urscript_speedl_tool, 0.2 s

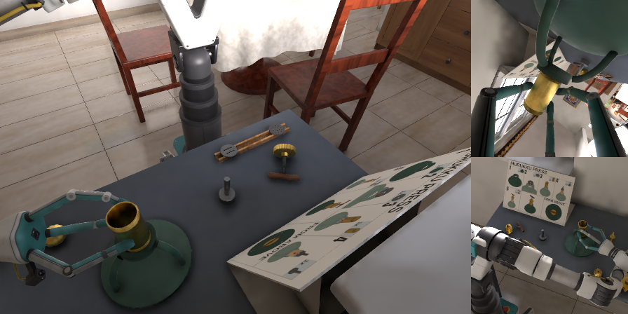R -178 416 232, 98 0 22, -22 -1 98, 43, tips 0 -46 200, 15 11 200, -16 11 200. Camera 560, 1 74 67, 100 -2 0

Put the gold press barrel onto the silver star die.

speedl(in_tool([-0.005, -0.003, -0.002, 0.00, 0.00, 0.00]), a=5)
rq_move(191)
set_thumb([0.000, -0.056, 0.005])
set_index([0.014, 0.034, 0.009])
set_middle([-0.010, 0.034, 0.005])
